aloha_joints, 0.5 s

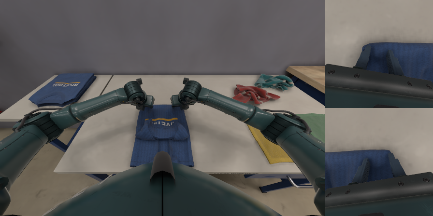R joints 61 30 -69 101 -138 80 54, 543 -89 862, 49 10 -86, 17 -98 -1, 45. L joints 62 30 -71 100 -137 80 55, 544 89 858, 49 -9 -87, -18 -98 1, 38. Torso joints 359. Base. Head 0 46. Camera 110 0 1288, 70 0 -72, 0 -100 0
[1.074, 0.531, -1.241, 1.752, -2.398, 1.389, 0.957, 0.34, 1.056, 0.528, -1.211, 1.762, -2.410, 1.404, 0.951, 0.41, 0.359, 0.000, 0.000, 0.000, 0.001, 0.798]

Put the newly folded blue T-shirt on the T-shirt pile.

[1.073, 0.532, -1.240, 1.753, -2.398, 1.388, 0.958, 0.43, 1.056, 0.529, -1.212, 1.762, -2.410, 1.403, 0.952, 0.43, 0.359, 0.000, 0.000, 0.000, -0.001, 0.798]
